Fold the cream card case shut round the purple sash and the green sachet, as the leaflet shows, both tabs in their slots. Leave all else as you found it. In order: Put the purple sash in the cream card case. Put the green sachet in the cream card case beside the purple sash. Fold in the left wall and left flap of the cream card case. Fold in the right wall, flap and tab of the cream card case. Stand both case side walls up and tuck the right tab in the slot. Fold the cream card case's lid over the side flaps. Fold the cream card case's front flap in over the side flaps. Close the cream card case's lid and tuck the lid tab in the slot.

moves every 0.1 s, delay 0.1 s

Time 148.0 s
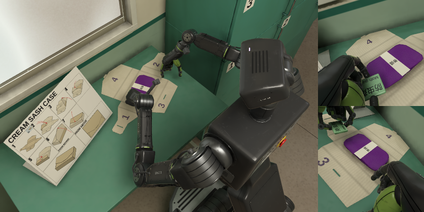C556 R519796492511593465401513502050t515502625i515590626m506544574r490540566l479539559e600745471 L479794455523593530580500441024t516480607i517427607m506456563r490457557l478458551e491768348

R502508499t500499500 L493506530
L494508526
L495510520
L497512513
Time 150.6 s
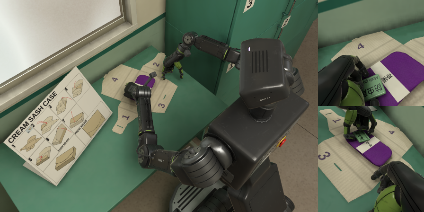C556 R520800492512593465401513501051t515502625i515592626m506544574r490540566l479539559e601747470 L475804471522593530581500442031t516486608i516422608m507457570r490458560l478459554e495763365

Lm500500503l500501504
Lr500500502
Lr500500502
L500496498t499504508i499492513
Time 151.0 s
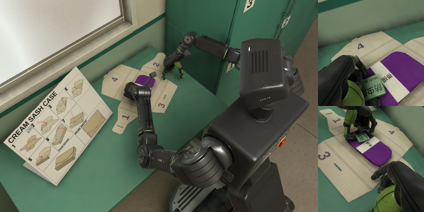C556 R520800492512593465401513501051t515502625i515592626m506544574r490540566l479539559e601747470 L475804471522593530581500442031t516485608i516421608m507457574r490458563l478461558e495763365

L500489498t500509514i499487517r500501501
L506483492t498511515r500501501
L517481480499502499500t500508509i501494506
L526481468498505498500t500504503e494508475
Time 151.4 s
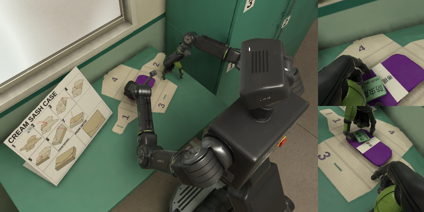C556 R520800492512593465401513501051t515502625i515592626m506544574r490540566l479539559e601747470 L476800469522593530581500442046t515494621i515408624m507457574r490459565l478461559e495764363

L529486459496507497500i500501500e492508470
L529492456495509496500t500501500
L529495456494510495500
R500501499 L525501462495509496500
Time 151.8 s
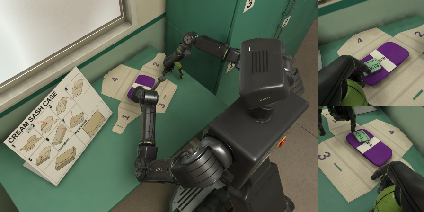C556 R520800492512593465401513501051t515502625i515592626m506544574r490540566l479539559e601747470 L488794453528593523575494434050t515497624i515409625m507457574r490459566l478461559e492768351

R500505499 L517512474496506498500
R500507499 L509520486497503498500
R500507499 L504520494
R501505499 L501514498500501500500
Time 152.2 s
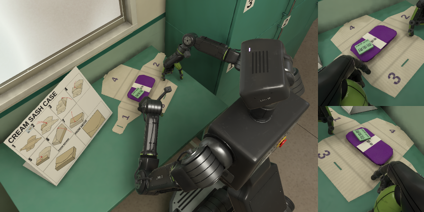C556 R520802492512593465401513501051t515502625i515592626m506544574r490540566l479539559e600747470 L496799441533593515569487429050t515498624i515409625m507457574r490459566l478461559e493770341

R501502499
L500500499
Ri499500500
hold
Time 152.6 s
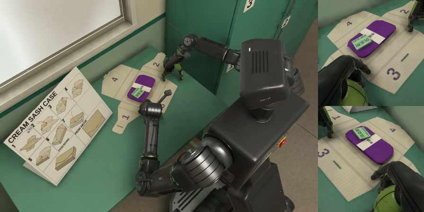C556 R520803492512593465401513501051t515502625i515592626m506544574r490540566l479539559e600748469 L497802441533593515568487428050t515498624i515409625m507457574r490459566l478461559e494771340

hold
Ri499500499 Li500499500
L500500500
hold
Ri499500500
hold
Li500498500
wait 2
R501501498 L501501499
R505501491500502499500 L502501493500502499500i500497500
R511501482500504499500 L504501485500504499500
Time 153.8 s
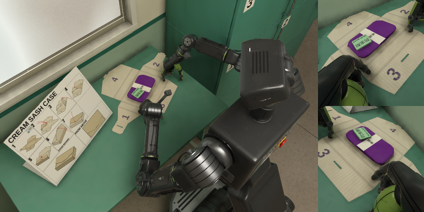C556 R520803492511593465401513502051t515502625i514592625m506544574r490540566l479539559e600748469 L497802441533593515568488428051t515498624i515408625m507457574r490459566l478461559e494771340

R516501474500505499500i500498501 L505501478499505500500
R518501468500506499500 L506501474499506500500i499502500
R519501464499507499500i501496501 L506501471500507499500i499504501
R520501462499507499500 L506500470500508499500
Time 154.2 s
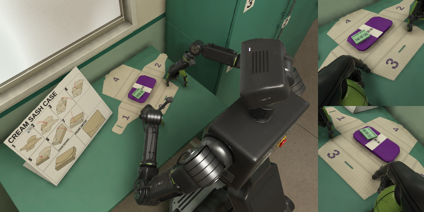C556 R526803481508593465401513510052t515502625i514594625m506544574r490540566l479539559e613752467 L499803432534593513562488423052t515498624i515405625m507457574r490459566l478461559e492771332

R521501460499507499500 L506500469499508500500i500503500e490492472
R522501458499508499500i501497501 L506500468499508500500i500503500
R522501457499508499500 L507500468499509499500i500503500
R521501457499508499500 L507500469500509499500i500502500
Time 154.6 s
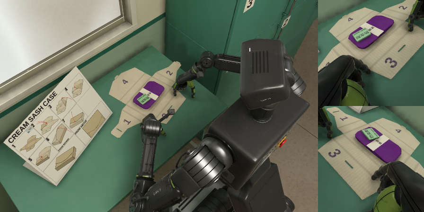C556 R535803464504593464403512522051t515502625i515592626m506544574r490540566l479539559e629755463 L501803418535593508552488416051t515498624i515408626m507457574r490459566l478461559e489768319

R520501458499508499500i501497500 L506500471500508500500
R519501460499508499500 L505500472500508500500
R517501463499507499500 L505500474499507499500
R516501466500506499500 L505499477499506499500
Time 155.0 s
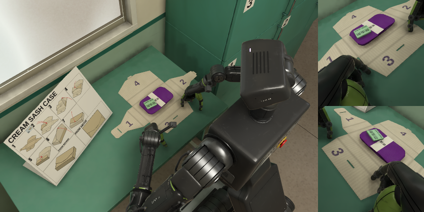C556 R543803447499593463407512534051t515502625i516591626m506544574r490540566l479539559e641756457 L504803405536593504541488410050t515498624i515409625m507457574r490459566l478461559e486763307

R514501470500505499500 L505500480500506500500
R512500475499504499500 L503500484500505500500i499500500
R507500485499503499500 L502499490i500499500
Ri499499500
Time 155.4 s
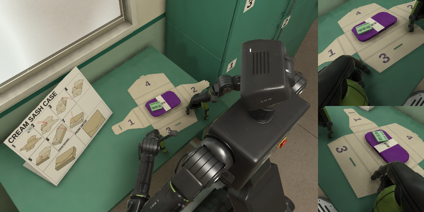C556 R548803435497593464409513541051t515502625i516591626m506544574r490540566l479539559e648757451 L505803397536593501534488407050t515498624i515409625m507457574r490459566l478461559e484757299

hold
hold
R501501499
R501499499i499500500 L500498500
R500490502 L498489503500501500500
